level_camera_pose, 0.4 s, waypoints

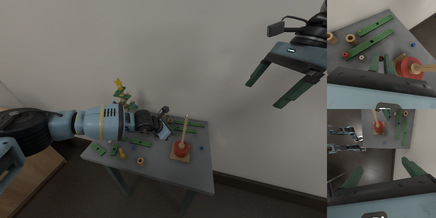R 295 160 284, -26 97 0, -1 0 100, 110. L 49 447 373, 61 71 34, 49 0 -87, 14. Base. Head 0 38. Camera 1298, 0 62 79, 100 0 0
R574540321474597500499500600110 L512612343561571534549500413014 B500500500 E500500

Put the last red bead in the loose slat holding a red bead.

L538607352565571527539500408000
